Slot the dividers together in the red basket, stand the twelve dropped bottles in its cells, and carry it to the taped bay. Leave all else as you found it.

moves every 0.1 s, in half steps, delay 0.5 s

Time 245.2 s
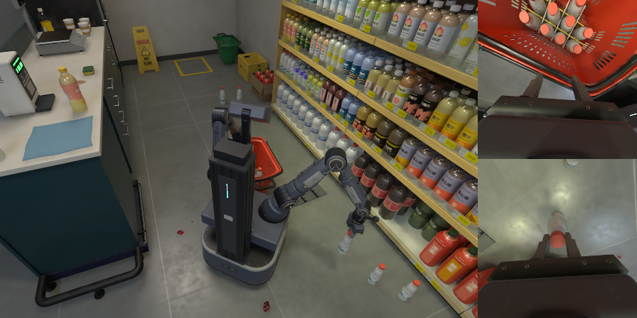C541 R654822456500600499497499400030e612703476 L496813609500600500561500421058e475697562

R449450594502484502500 L444478472500502502500
R447452594500482500500 L470490486
R449454594500482500500
R447456596502484500500
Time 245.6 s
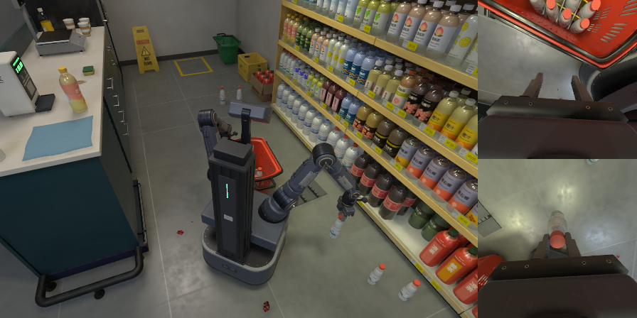C541 R644812476501600499510499400030e595694472 L477804600501600500558500418058e458692548

R445456596502484502500
R443456596500482502500
R443458596500482500500
R443460594502482500500
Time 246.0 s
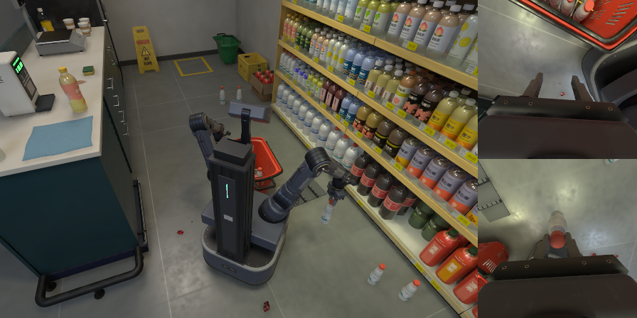C541 R634802496501600499522499403030e586692463 L467800595500600500557500418058e448692538

R441462594502482502500
R439462595502482502500
R435464595500482500500
R437466593500482500500
